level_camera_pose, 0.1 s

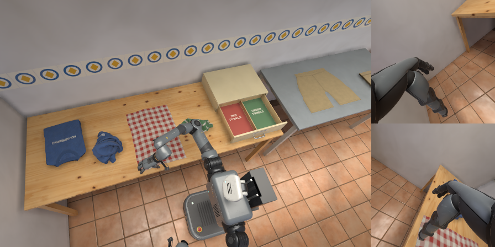R -129 1339 404, 0 100 0, -97 0 -25, 96, tips 17 -13 122, 29 106 123, 6 107 125, -18 107 121. L -59 1403 -94, 0 100 0, 97 0 25, 96, tips 17 13 122, 29 -106 123, 6 -107 125, -18 -107 121. Base. Camera 2379, 7 87 49, 100 -8 0
R468835351500600500403500475096t500500500i500500500m500500500r500500500 L485851227500600500597500525096t500500500i500500500m500500500r500500500 B500500500

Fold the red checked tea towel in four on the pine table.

L486851227500600500597500525096 B547500500
